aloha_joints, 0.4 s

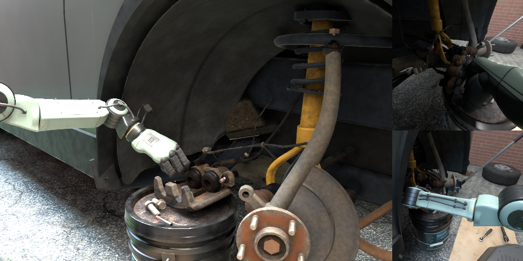R joints 1 21 62 -49 -61 115, 725 -156 419, 51 -9 -85, -3 -100 9, 0, tips 22 45 128, 25 68 131, 8 52 87, -13 49 77. Torso joints 322. Camera -7 -1012 833, 66 71 -25, 73 -68 1
[0.026, 0.366, 1.089, -0.853, -1.070, 2.014, 0.00, 0.022, 0.045, 0.128, 0.025, 0.068, 0.131, 0.008, 0.052, 0.087, -0.013, 0.049, 0.077, 0.322]

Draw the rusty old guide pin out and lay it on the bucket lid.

[0.028, 0.376, 1.063, -0.857, -1.051, 2.033, 0.00, 0.023, 0.053, 0.124, 0.026, 0.060, 0.127, 0.008, 0.052, 0.082, -0.013, 0.050, 0.074, 0.322]
